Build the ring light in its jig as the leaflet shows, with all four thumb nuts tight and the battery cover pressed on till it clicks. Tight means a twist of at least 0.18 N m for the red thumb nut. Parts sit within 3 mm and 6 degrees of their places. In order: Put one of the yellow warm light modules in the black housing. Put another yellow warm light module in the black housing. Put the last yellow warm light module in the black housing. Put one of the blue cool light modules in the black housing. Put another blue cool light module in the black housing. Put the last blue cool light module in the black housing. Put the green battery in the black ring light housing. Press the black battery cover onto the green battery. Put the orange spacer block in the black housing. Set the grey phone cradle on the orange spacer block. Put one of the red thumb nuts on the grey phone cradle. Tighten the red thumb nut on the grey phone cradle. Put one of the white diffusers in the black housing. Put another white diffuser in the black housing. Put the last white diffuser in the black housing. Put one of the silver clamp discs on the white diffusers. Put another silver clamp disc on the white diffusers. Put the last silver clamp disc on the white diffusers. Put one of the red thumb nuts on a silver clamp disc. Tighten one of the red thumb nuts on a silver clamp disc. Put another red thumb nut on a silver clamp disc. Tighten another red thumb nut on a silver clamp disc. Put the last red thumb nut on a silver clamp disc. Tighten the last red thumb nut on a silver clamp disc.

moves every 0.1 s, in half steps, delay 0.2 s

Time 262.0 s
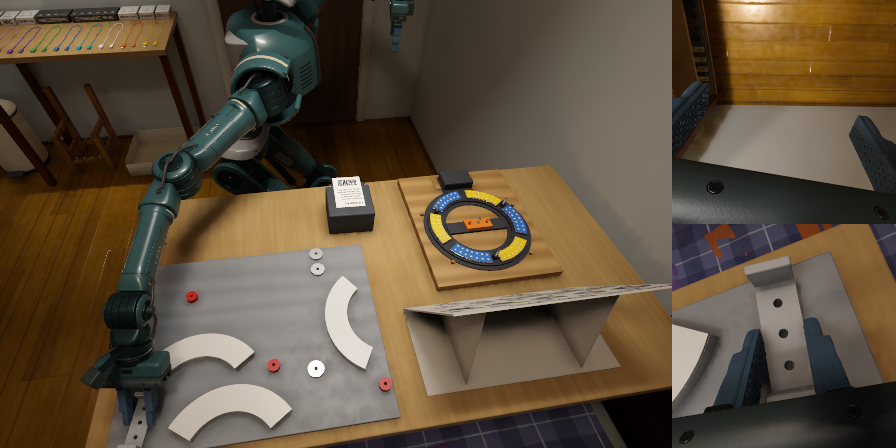C549 R411688293501578437400501499031e414636402 L545632559500600501506499600110e515591625

R536436525500488500500
R563456539500482500500
R588480555500476500500
R603494566501472498500e459488536
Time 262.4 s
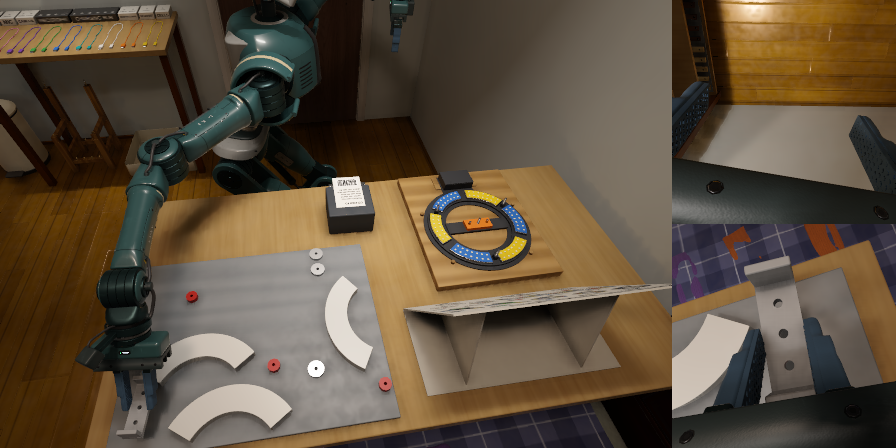C549 R417674297505578438400500493031e408630406 L544632559500600501506499600110e515591625

R609500570501470498500e468498529
R609502570501468498500
R609502570501468498500
R611502571501470498500
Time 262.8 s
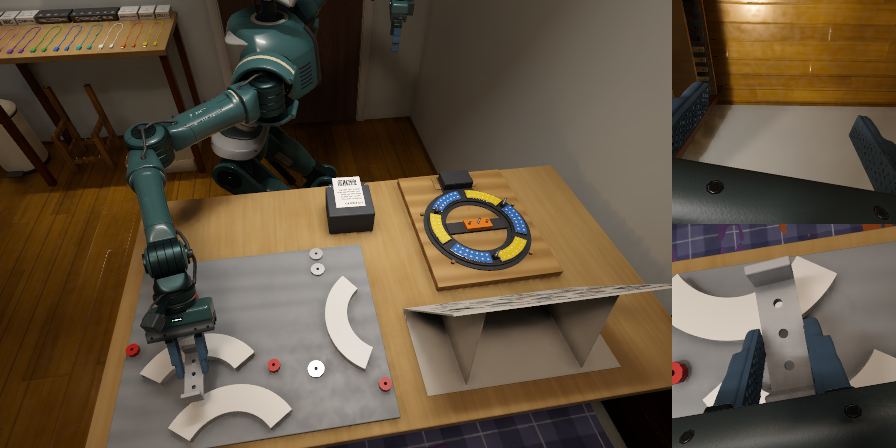C549 R439673312517578440404500472031e399626413 L544632559500600501506499600110e515591625

R612502570501470498500e501502498
R612502570501468498500e507502493
R611502571500468500500e508502491
R609500570500470500500e514502485
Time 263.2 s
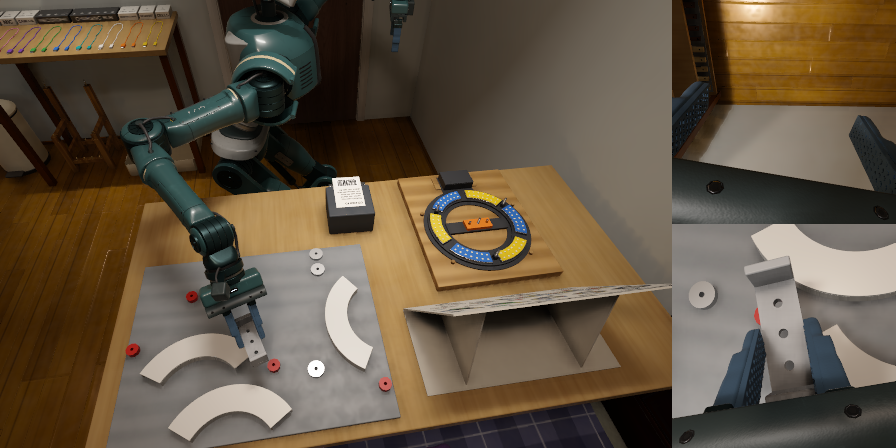C549 R463673328531578446413501451031e397625415 L545632559500600501506499600110e515591625

R608500569501470498500e524498477
R609500570501468498500e529500473
R609500570500470500500e533502469
R608500569500470500500e540502466
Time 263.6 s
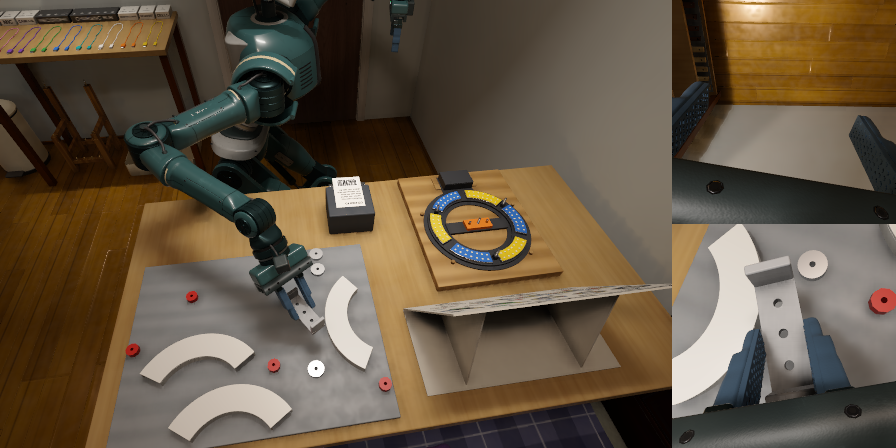C549 R487673344543578455427501432031e400624412 L545632559500600501506499600110e515591625

R608500569500470500500e549504462
R609500570500470500500
R608498569500470500500
R607498571501470498500
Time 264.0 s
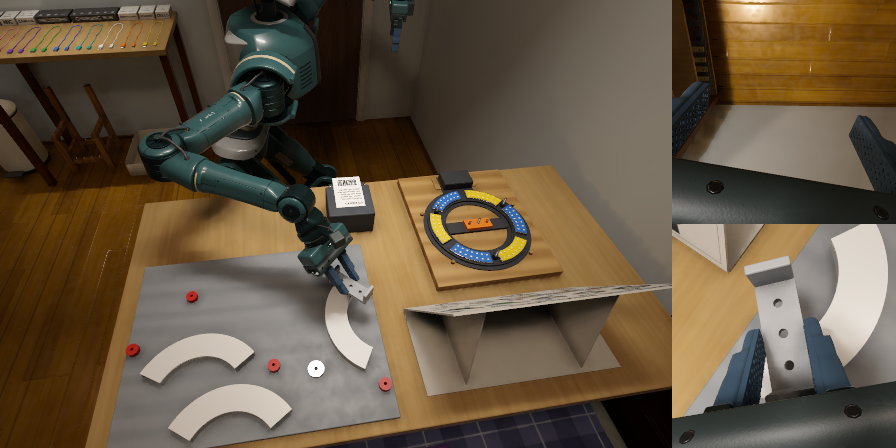C549 R511673360552578465444500417031e410625404 L544632559500600501506499600110e515591625

R607500571501470498500
R609500570500468500500
R606500568500470500500
R605500570500470500500
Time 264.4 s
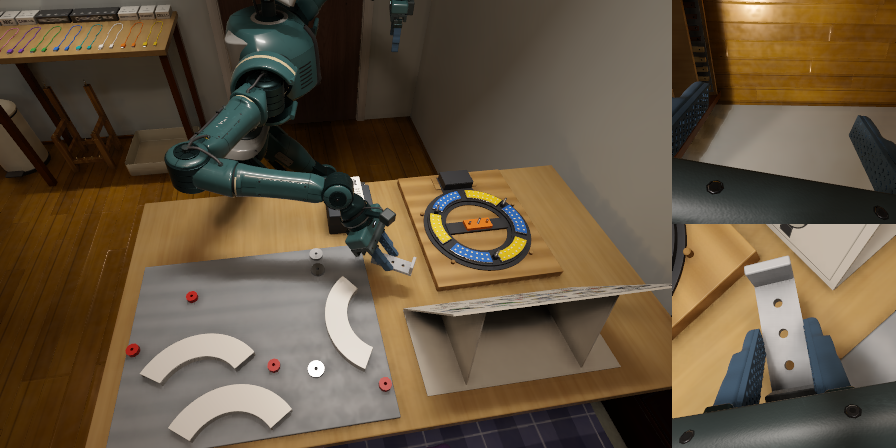C549 R535674376559578479465501406031e426625396 L544632559500600501506499600110e515591625

R607500571500470500500
R605498570500470500500
R607500571500470500500
R606500568499472497500
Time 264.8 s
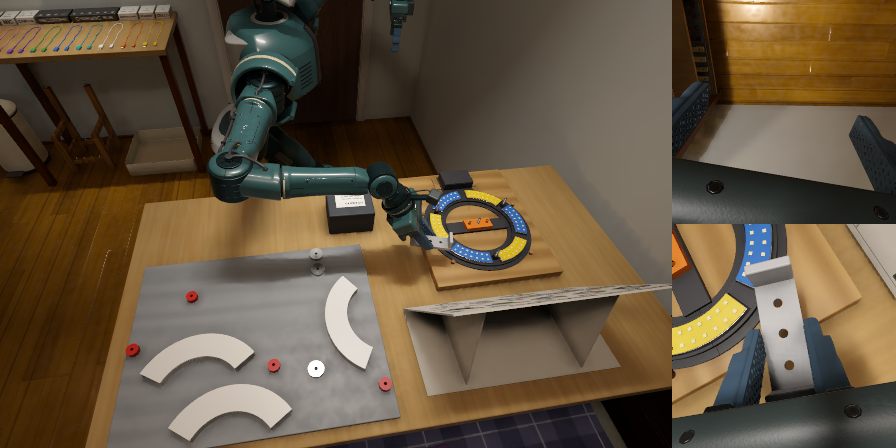C549 R559674392561579493488501401031e447626391 L544632559500600501506499600110e515591625

R605498570499472497500e605504513
R595498564500476500500e598498521
R582498553500484500500
R558504536498492499500
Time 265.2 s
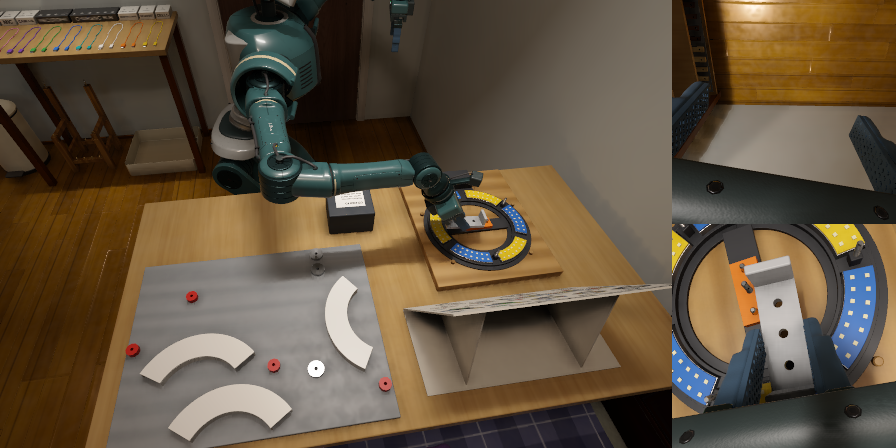C549 R582674408562578507510501401031e471628392 L545632559500600501506499600110e515591625

R532510520
R514510508501500498500
hold
hold
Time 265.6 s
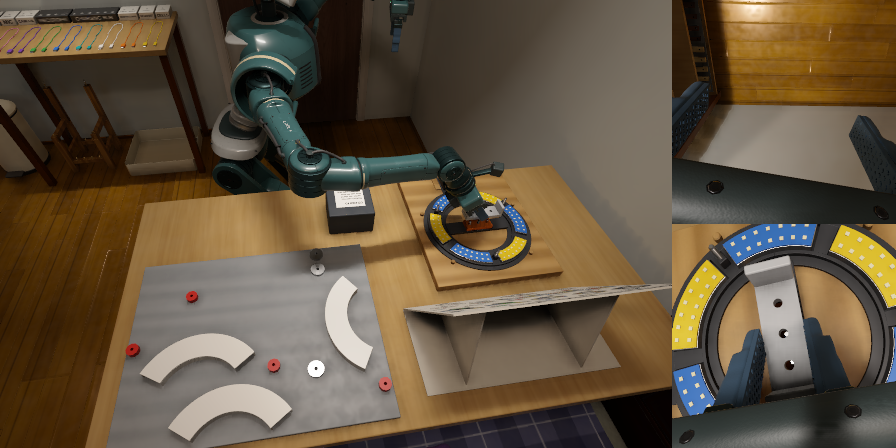C549 R593675415561578510516501401031e485628397 L545632559500600501506499600110e515591625

R498500499
hold
R500504500
R500508500
R500510500
R501510498
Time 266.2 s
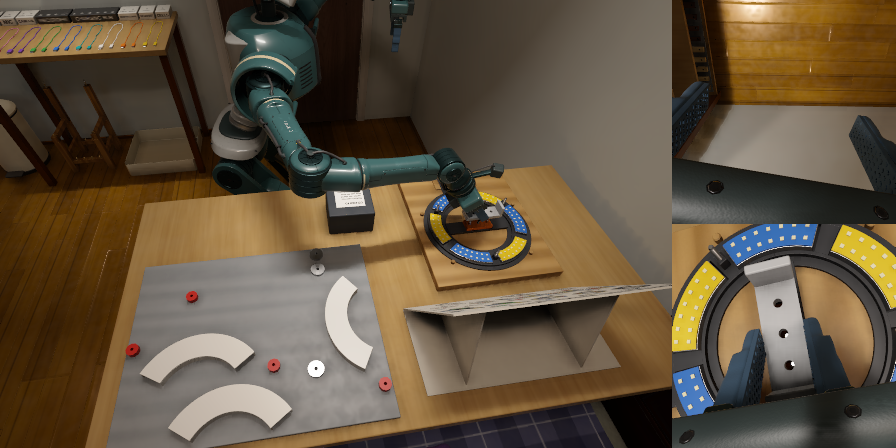C549 R593676415562578511516501401031e485628397 L545632559500600501506499600110e515591625

R501510498
R500510500
R500510500
R500512500
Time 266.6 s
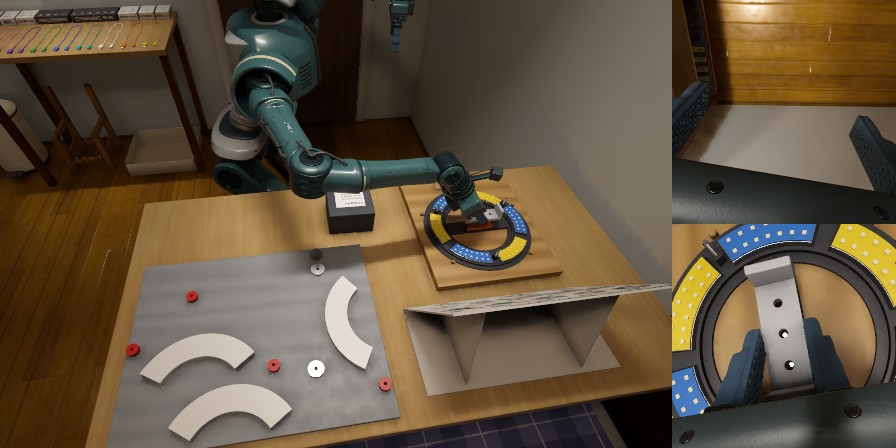C549 R594678415561578511516501401031e486629397 L545632559500600501506499600110e515591625

R500512500
R500512500
R500510500
R500510500
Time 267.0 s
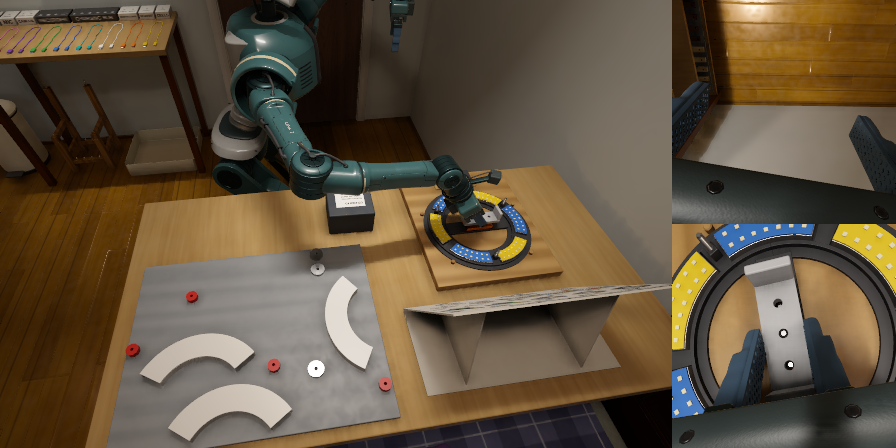C549 R594681415561578511516501401031e486630397 L545632559500600501506499600110e515591625

R500510500
R500510500
R500508500
hold
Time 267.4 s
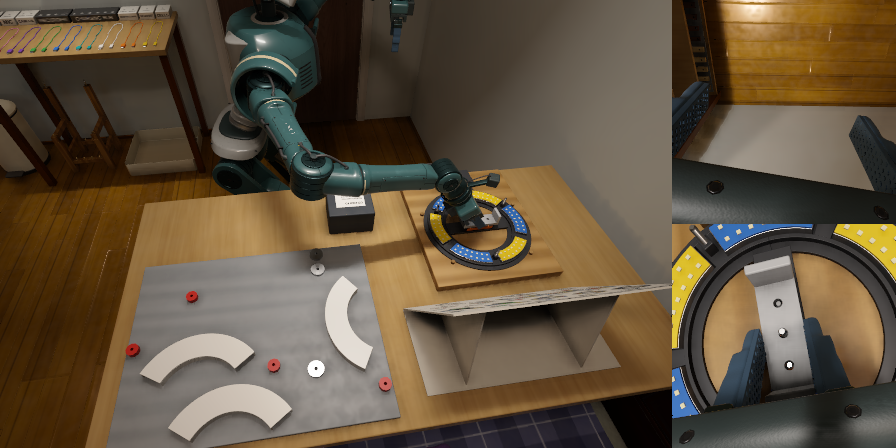C549 R594683415562578511516501401031e486631397 L545632559500600501506499600110e515591625

hold
R498502499500500500514
hold
hold
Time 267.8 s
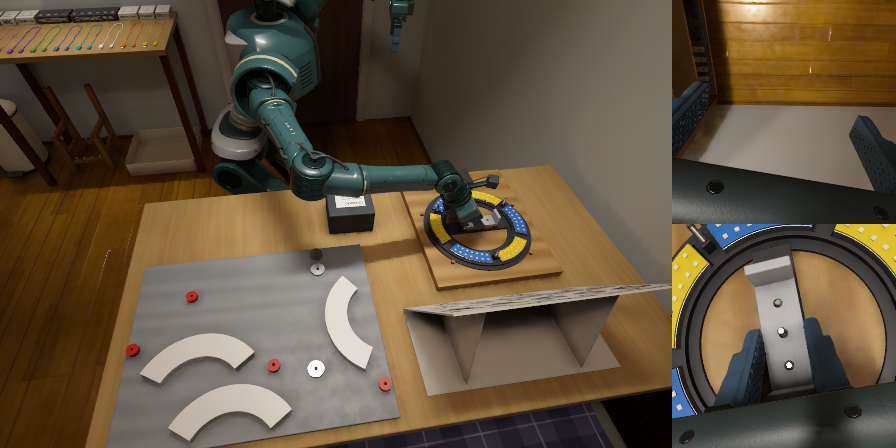C549 R594684415562578511516501401031e486631397 L544632559500600501506499600110e515591625

hold
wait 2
R500494500
R500486500
R500468500
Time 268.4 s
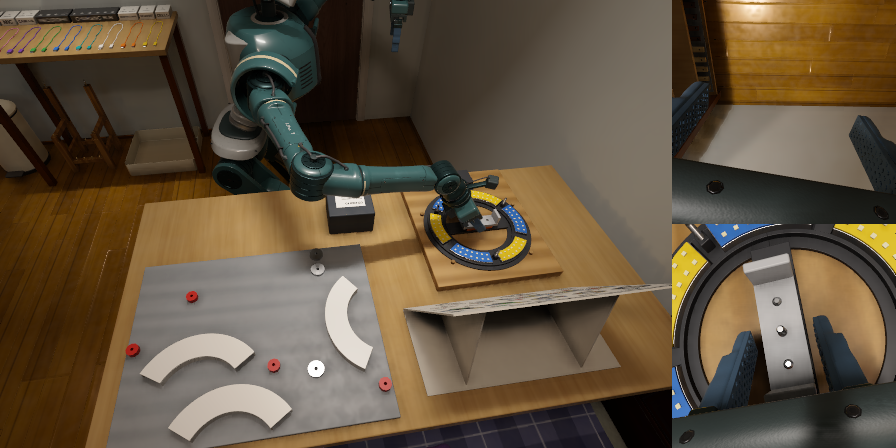C549 R594684415562578511516501401045e486631397 L545632559500600501506499600110e515591625

R500448500499500502500
R497446498499502502500
R489466495499504502500
R469482485499508502500
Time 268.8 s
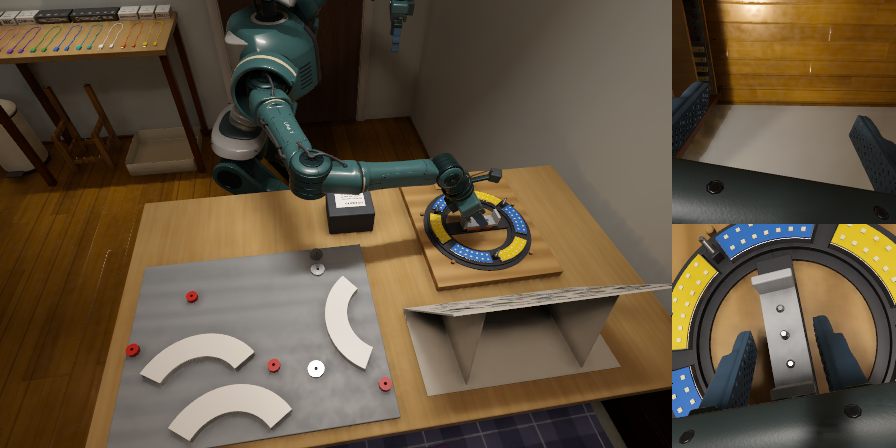C549 R593677415561578510515501401045e485629397 L545632559500600501506499600110e515591625

R441494473500516504500
R416498462500524507500
R398500453500530507500
R388500449500532507500
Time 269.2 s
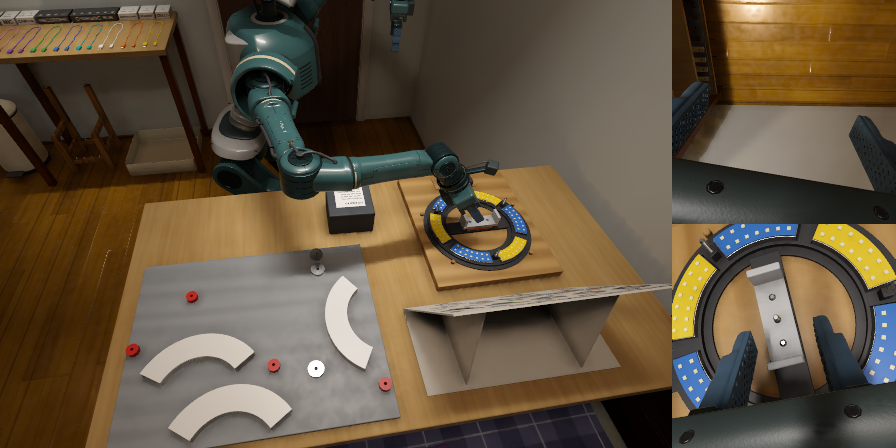C549 R586672412560580505508500400045e479627394 L545632559500600501506499600110e515591625

R386502448502532508500
R386502448502532508500
R384502449503532511500
R385502450504532509500e407504510 Le499500502
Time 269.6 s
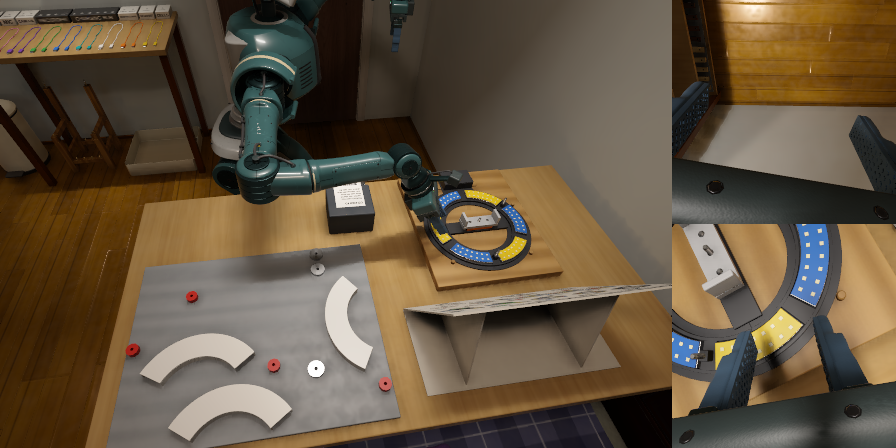C549 R563672401556583492485501401045e458626390 L544632559500600501506499600110e515591625

R385502450504532509500e408508516
R385502450504532509500e408506523
R384502449504532509500e409502528
R382502448505532508500e412502535
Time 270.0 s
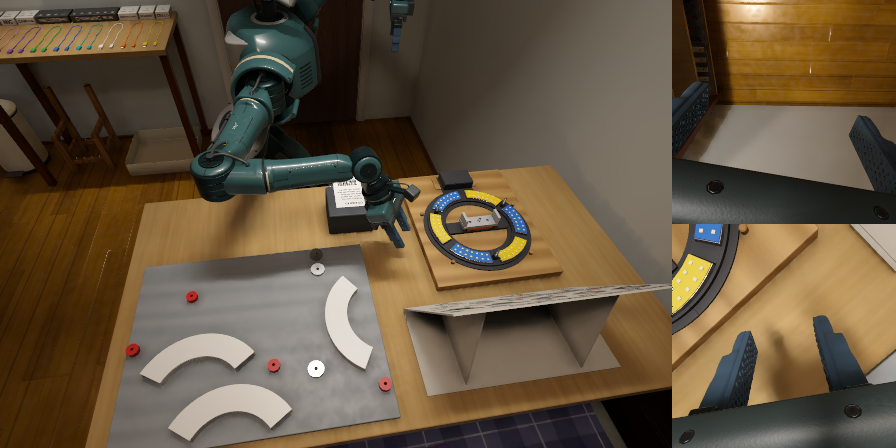C549 R537672389547586481461501408045e436627392 L545632559500600501506499600110e515591625

R385502450506532509500e417500538
R384502449506534509500e424504542
R385502450506534506500
R384502449506532506500
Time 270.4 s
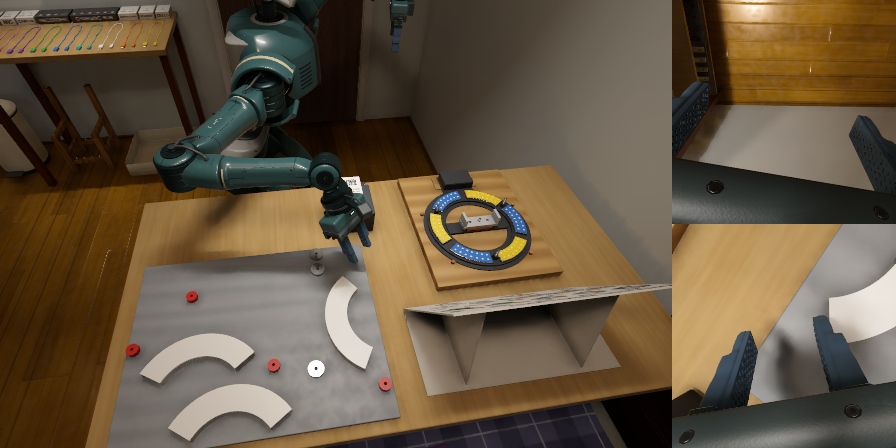C549 R511672377536589474440501420045e417627400 L545632559500600501506499600110e515591625

R385500447507532507500e448496543
R387500451507532507500e457498539
R385502450507532507500e459500540
R384502449507532504500e465498537
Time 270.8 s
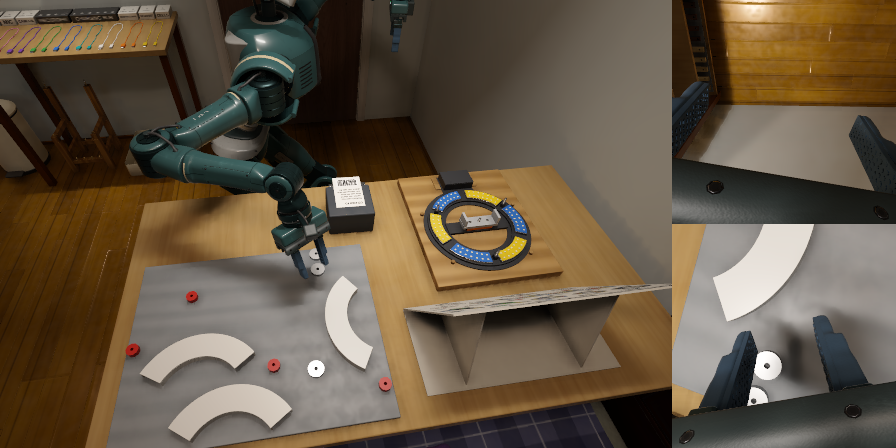C549 R486672366525592470422501438045e402627410 L544632559500600501506499600110e515591625

R385502450507532504500e472494530
R384500451508532505500e478494524
R385500450507532504500e487496518
R387500451508532503500e489498510
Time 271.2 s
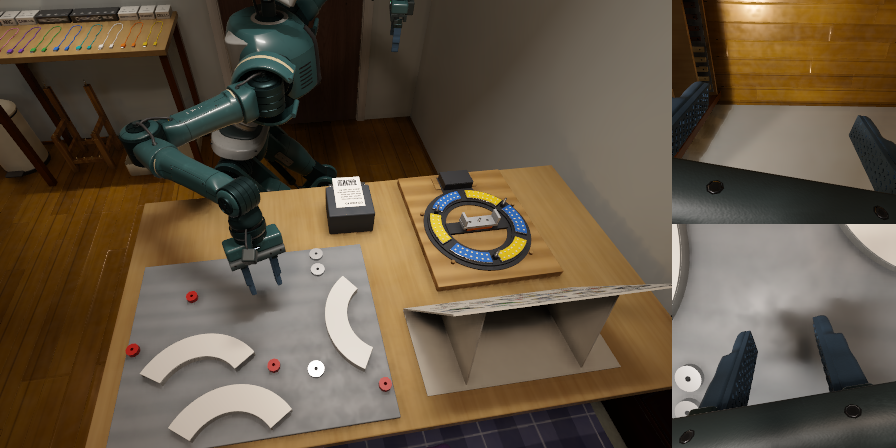C549 R460672354514595471409501459045e394627418 L544632559500600501506499600110e515591625

R387500451508534503500e498496503
R384500451508534503500e504494498
R385500450508532503500e510492487 Le498498499
R385502450508532503500e517492480
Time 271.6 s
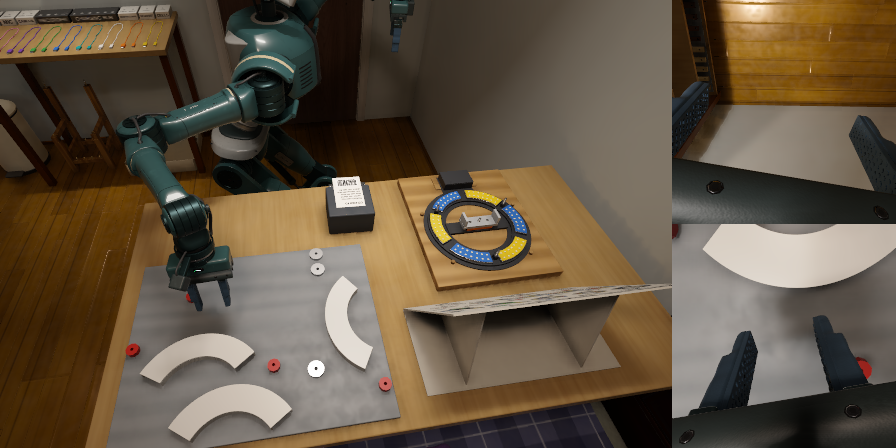C549 R435672343506597475401501483045e392626421 L545632559500600501506499600110e515591625

R390500450506530501500e525492471
R396504454507524500500e534496465
R416516462506516501500e540506459
R440524472503510502500e536506466
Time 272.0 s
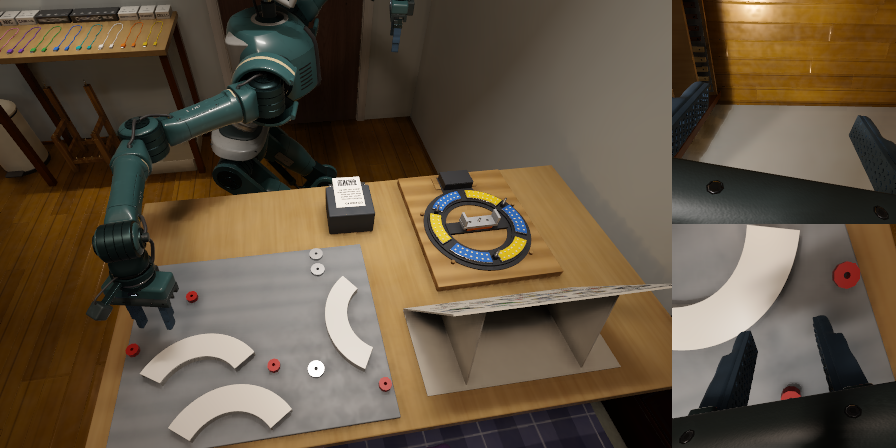C549 R409672332500598481400501508045e396625417 L545632559500600501506499600110e515591625

R468522483502504501500e525508475
R488512493
R498506496
hold
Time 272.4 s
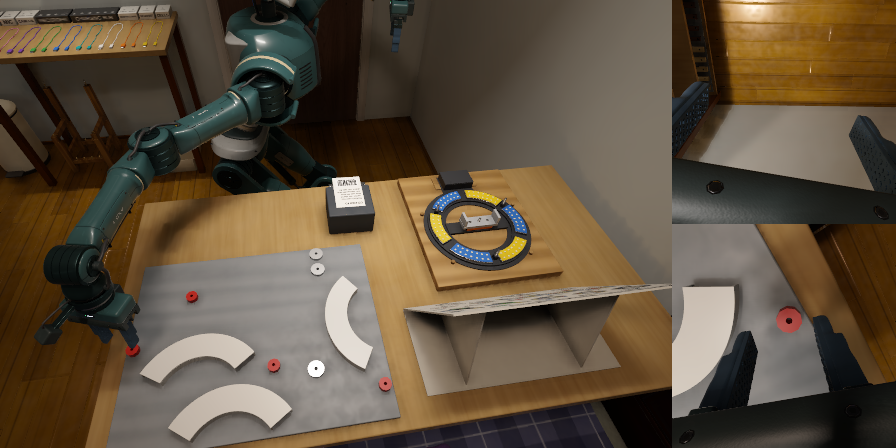C549 R395677326499599484401501516045e403626409 L545632559500600501506499600110e515590625

hold
R500500500
R499504502500500500494
R500510500
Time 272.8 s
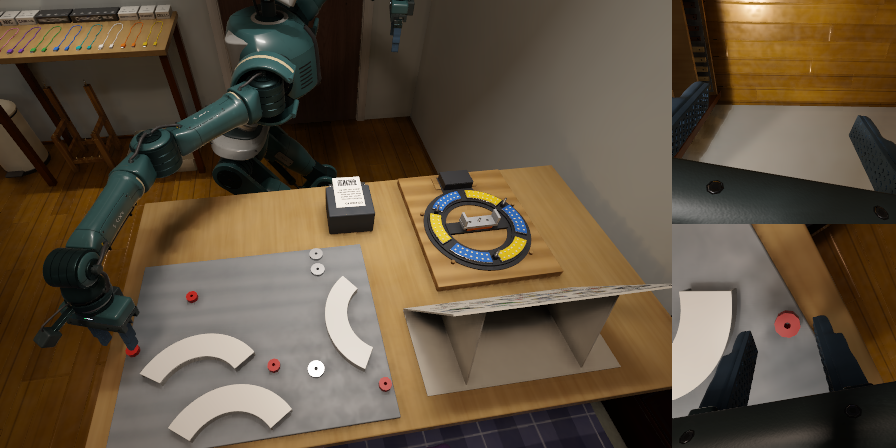C549 R395677325499599484401501516045e404626409 L545632559500600501506499600110e515590625

R501522503500502500500
R505536508500504500500
R504546509500504500500
R502548504
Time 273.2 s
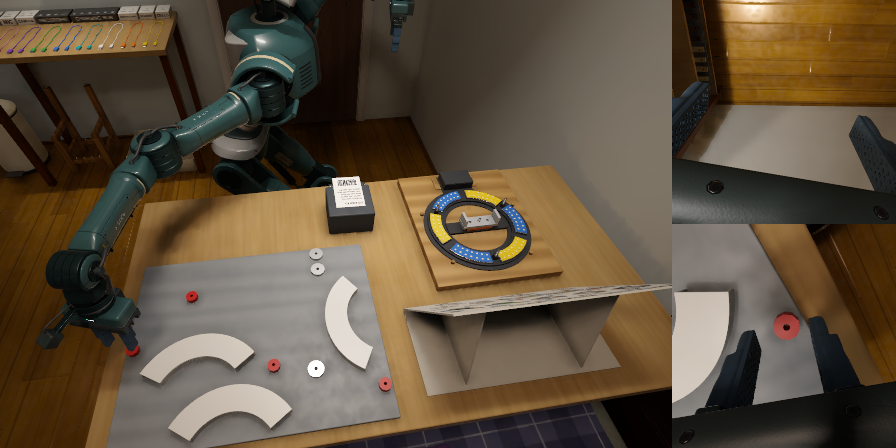C549 R395680326498599484401501517039e403628409 L545632559500600501506499600110e515590625

R499540502
R500528500
R500514500
hold
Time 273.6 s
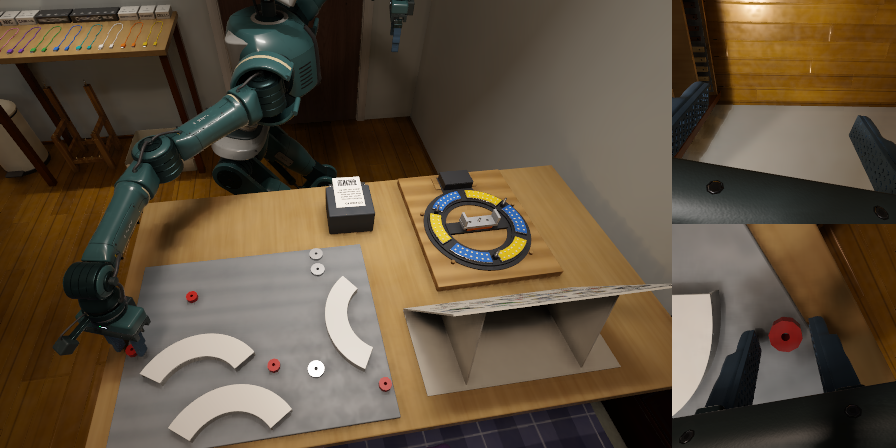C549 R395690327498599484402501518039e402632410 L545632559500600501506499600110e515590625

R500500500
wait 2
R500500500502500501461
hold
R500500500
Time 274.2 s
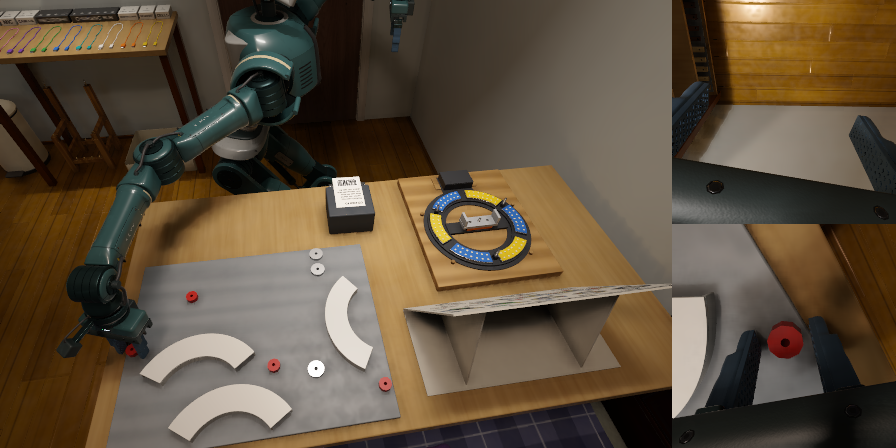C549 R395691327498599484402501519039e403633410 L545632559500600501506499600110e515590625

hold
hold
hold
hold
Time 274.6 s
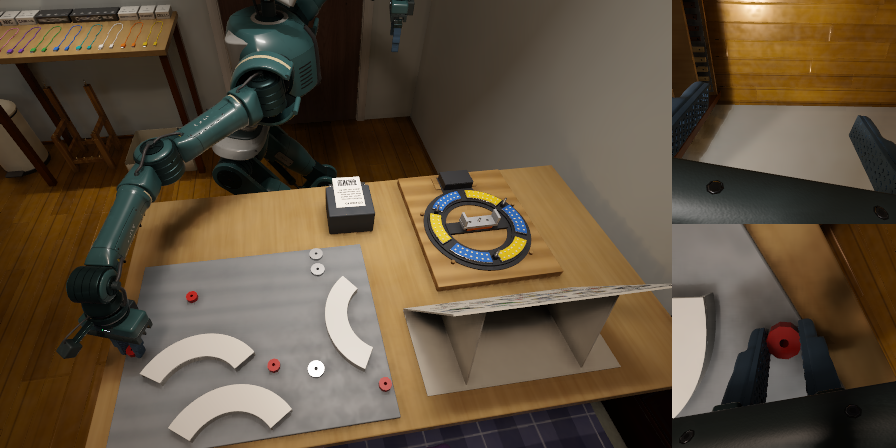C549 R395692327498599485402500518023e403633410 L545632559500600501506499600110e515590625

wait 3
R500496500
R500486500
R502466501
R503442502
R516428508
R539428517500498500500
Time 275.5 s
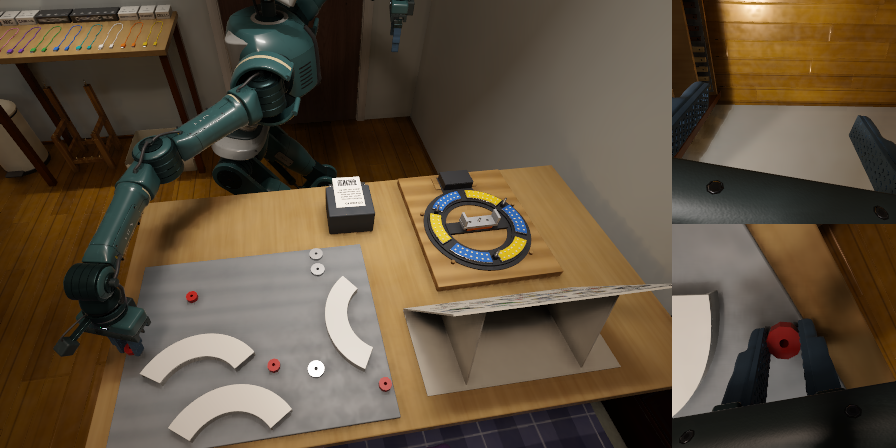C549 R395688327498599485402500518023e403631410 L544632559500600501506499600110e515590625

R565446528500494500500e475478525
R590472537501494498500e476494527
R606492545501492498500e482500517
R616500549503490499500e490500513
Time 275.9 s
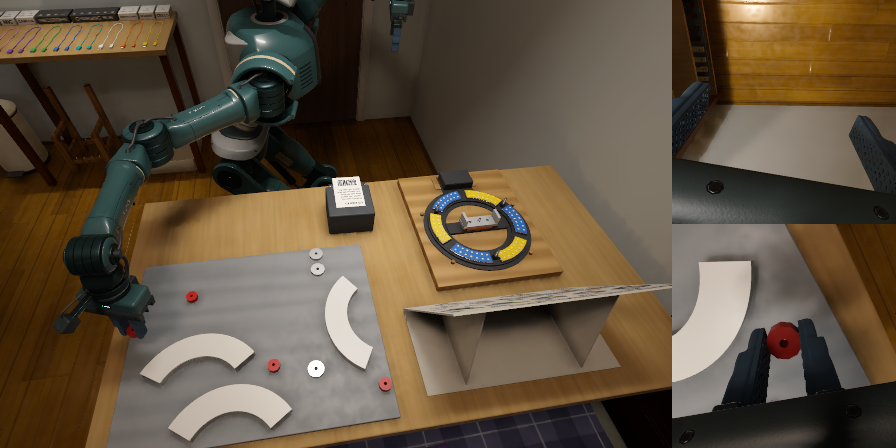C549 R404673331498599485401500516023e398624414 L544632559500600501506499600110e515591625

R618504550503492499500e498502503
R616502549501492498500e507498493
R618502550501490498500e510500487
R618502550501490498500e518502478 Le503498502
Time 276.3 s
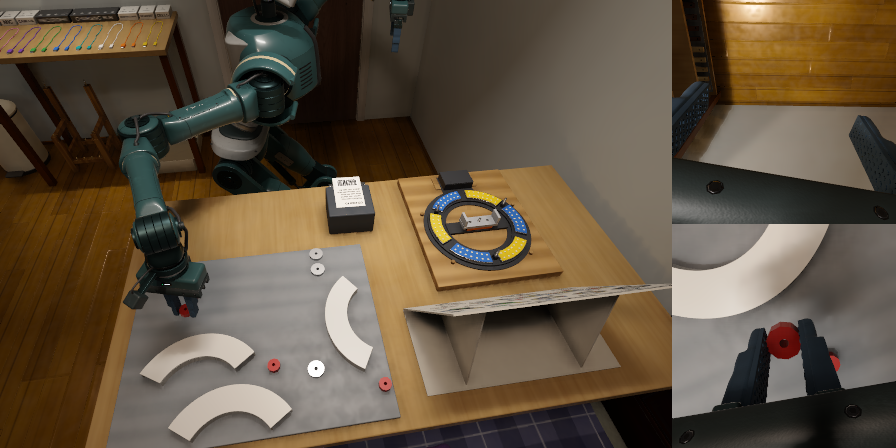C549 R428672341498599485401500510023e396623417 L545632559500600501506499600110e515591625

R619502551501490498500e527500472
R618502550503492499500e536500466
R616498549501492498500e543500461
R616500549500490500500e552498457
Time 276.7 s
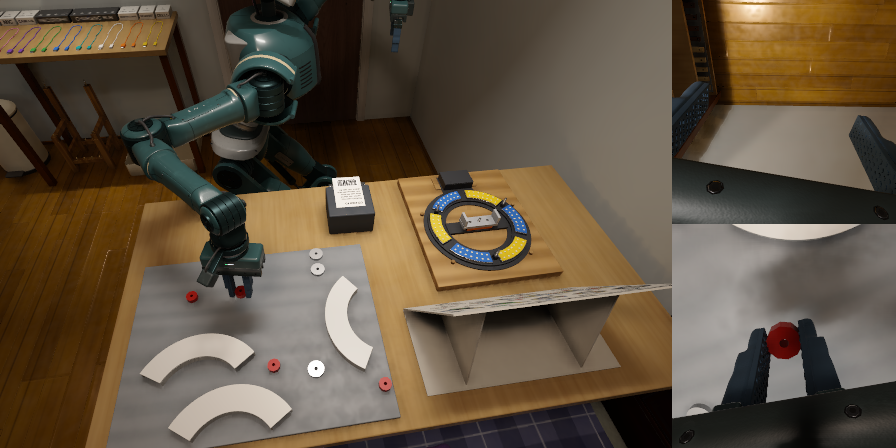C549 R454673353500599485400500503023e400623413 L544632559500600501506499600110e515591625

R614502547500490500500e561496455
R618502550503490499500e569504453
R614500547501492498500e577504456
R616500549500492500500e585502459
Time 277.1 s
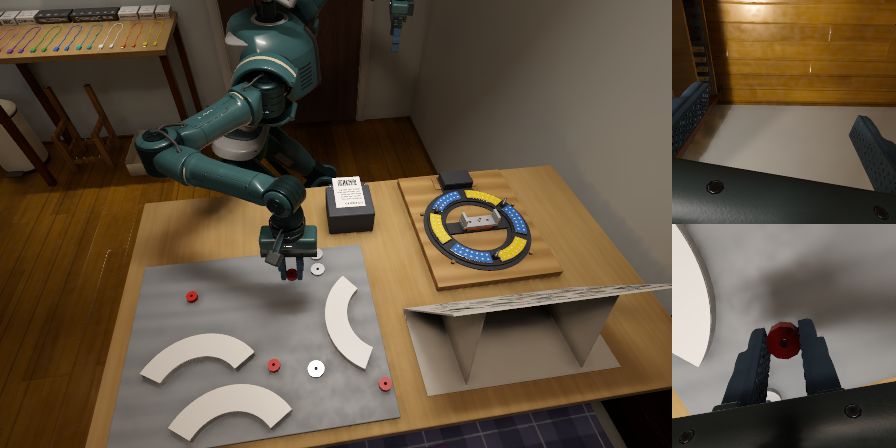C549 R480673364501599486400500496023e411623403 L544632559500600501506499600110e515591625

R614500547500490500500e592506463
R616500549501490498500e600510468
R616500549501492498500
R618500550500492500500
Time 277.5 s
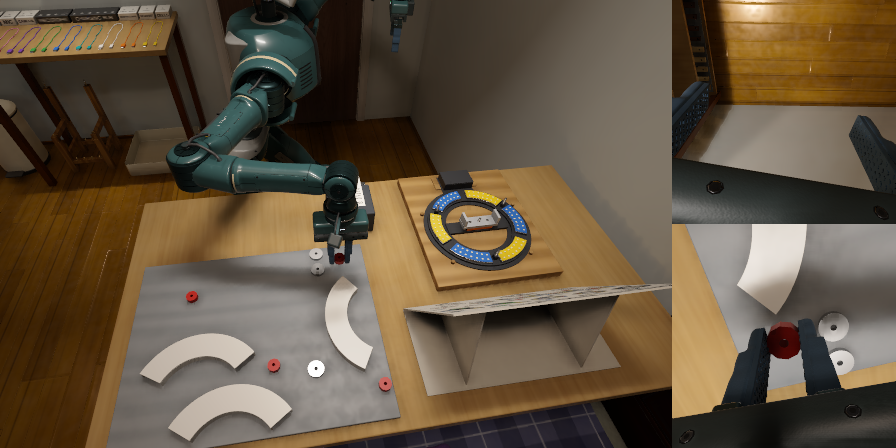C549 R506673375502599487401500489023e430624394 L545632559500600501506499600110e515591625

R616500549498490499500
R616500549498490499500
R616500549498492499500
R616500549501492498500e612504520
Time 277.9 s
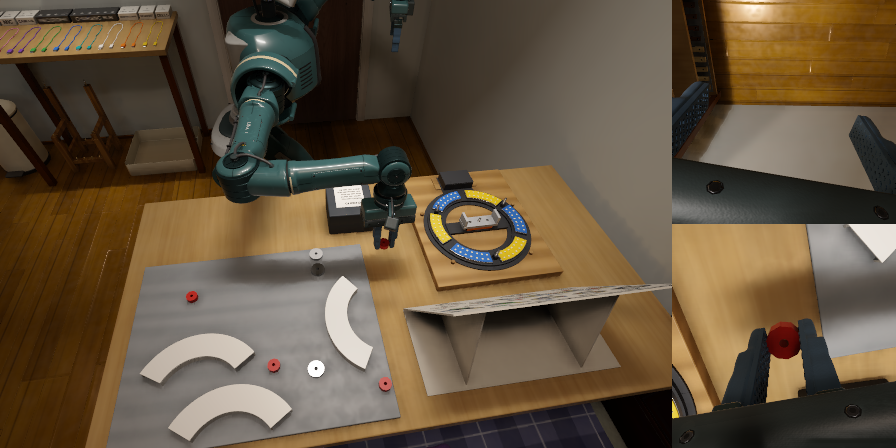C549 R531673387503599488402501482023e455626390 L545632559500600501506499600110e515591625

R616500549501490498500e613500530
R614500547498490499500e611500541
R616500549498492499500
R618498550498492499500
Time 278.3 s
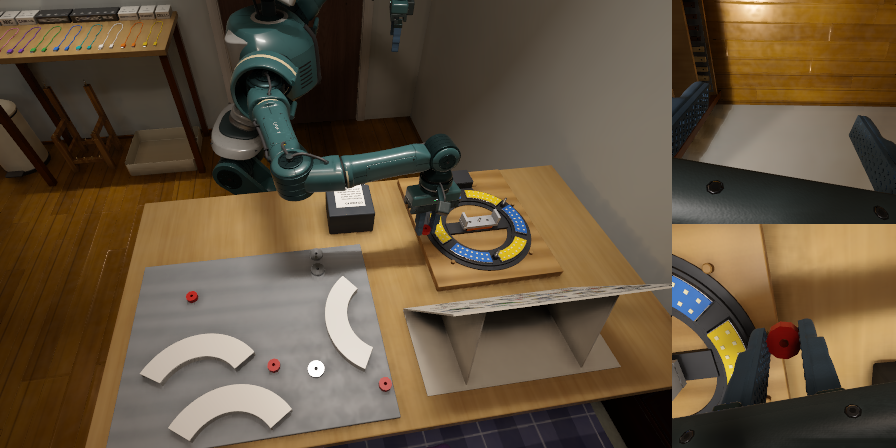C549 R557673398503599489403501476023e481627395 L545632559500600501506499600110e515591625

R610498547499492497500
R600500541499492497500
R580502531
R552508518
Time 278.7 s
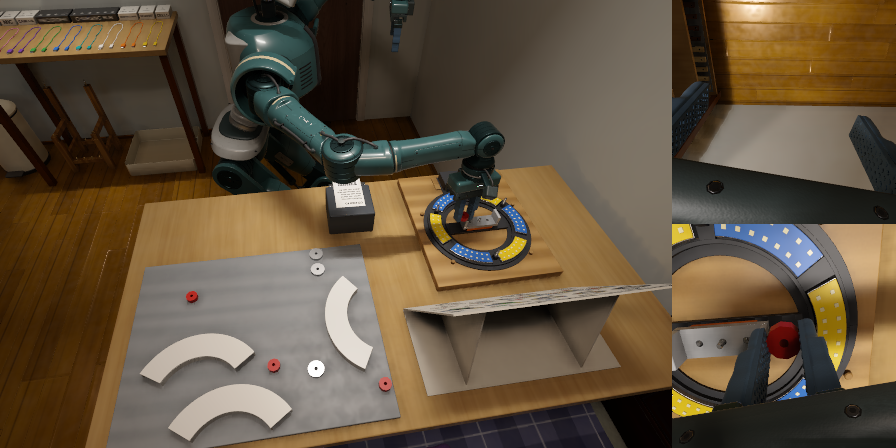C549 R582674409504599489405500470023e505627409 L545632559500600501506499600110e515591625

R526512507
R511516502
R501514498498500499500
R499508497
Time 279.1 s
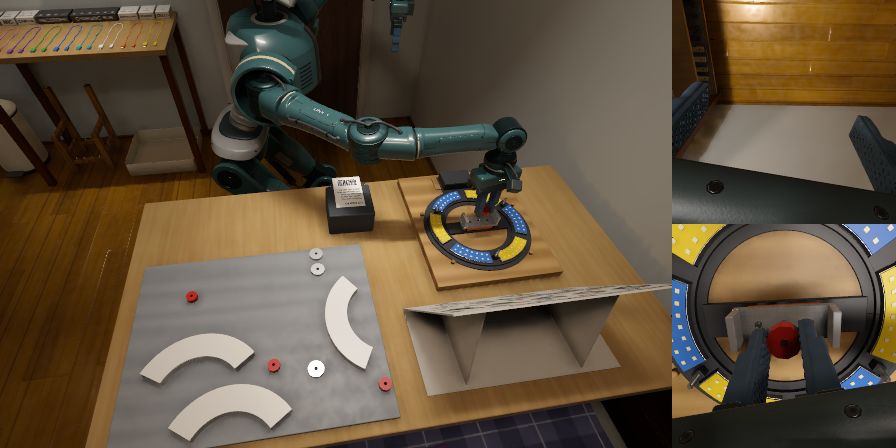C549 R594676415504599489405501468023e517627422 L545632559500600501506499600110e515591625

hold
R500500500
hold
R499502502
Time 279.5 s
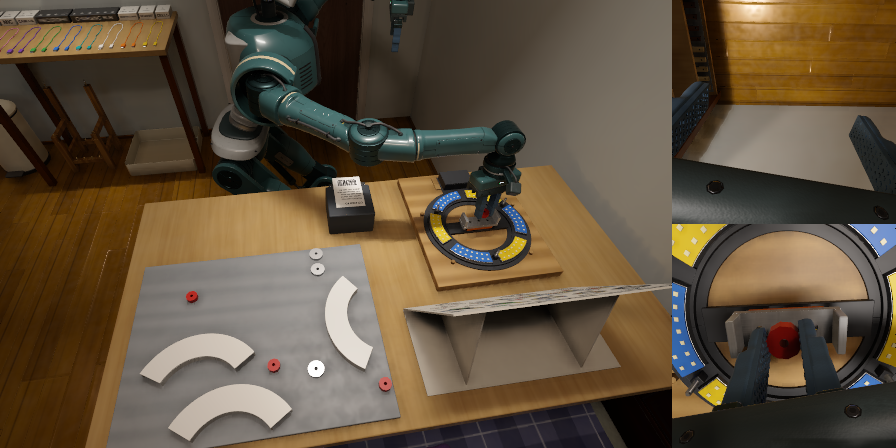C549 R595678415505599488405501468023e517628422 L545632559500600501506499600110e515591625

R499506502
R499508502
R498510503
R499510502
R498508499
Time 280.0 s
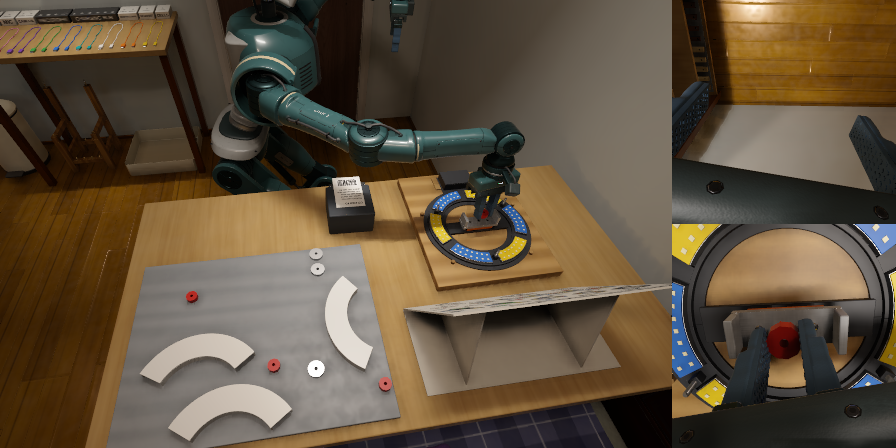C549 R594679415505599488405501468023e516628422 L545632559500600501506499600110e515591625

R500508500
R500510500
R500510500
R500510500
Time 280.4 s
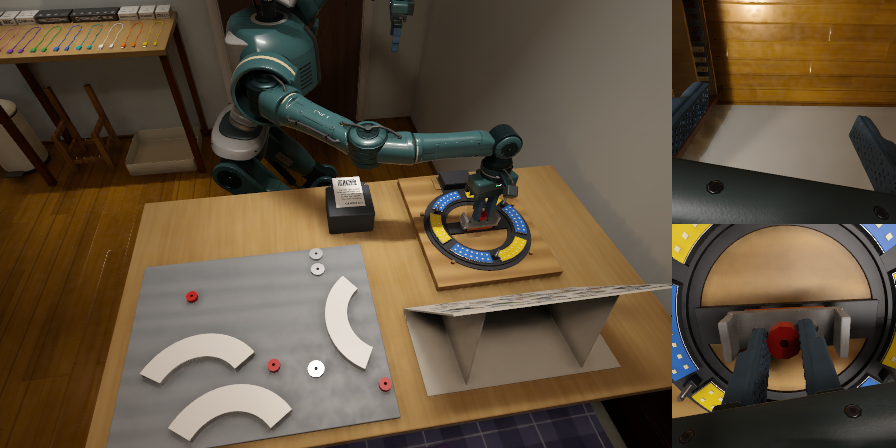C549 R594681415505599488405501468023e516629421 L544632559500600501506499600110e515591625

R500508500
hold
hold
R500500500500500500510
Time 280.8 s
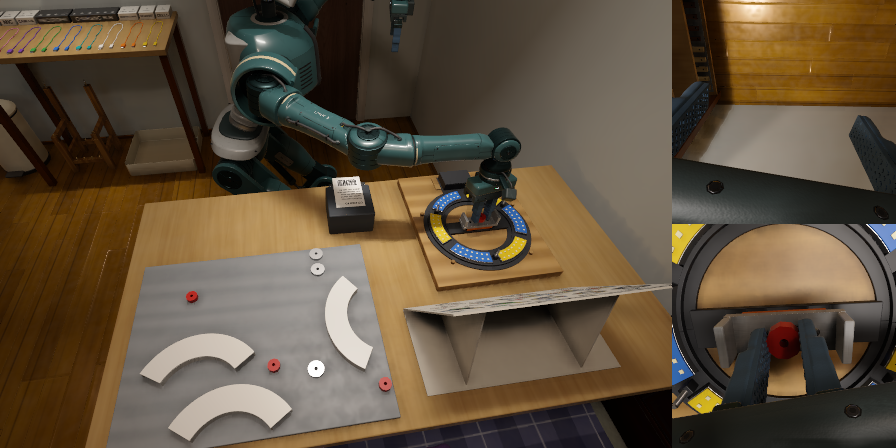C549 R594683415505599488405501468023e516630421 L544632559500600501506499600110e515591625

R500500500500500500509
hold
hold
R500500500500484500500
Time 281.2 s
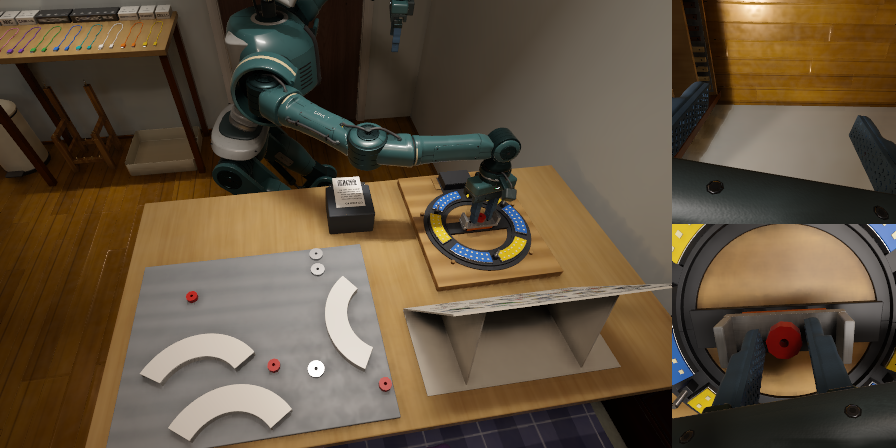C549 R594683415505599488405501468032e516630421 L545632559500600501506499600110e515591625

R500500500502460501500
R500502500503440502500
R501502503502428504500
R502500501501420503500
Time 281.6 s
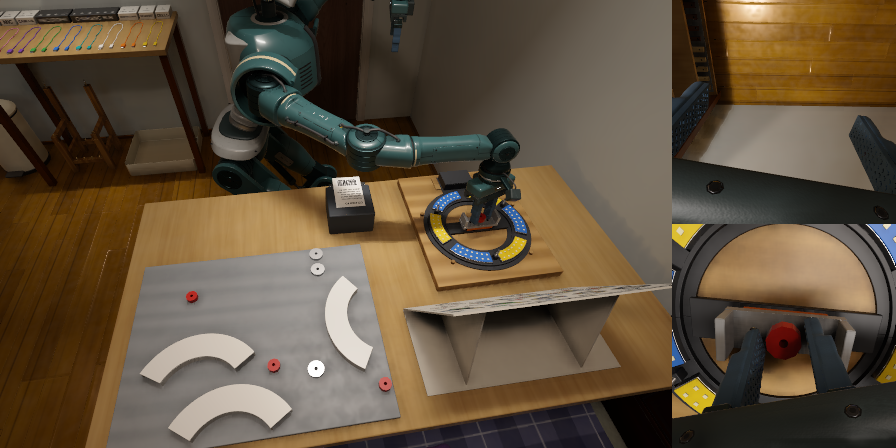C549 R594683415507599490414501449032e515630420 L544632559500600501506499600110e515591625

R500500500501414503500
R500500500502410504500
R501500503501402506500
R499500502500400504500
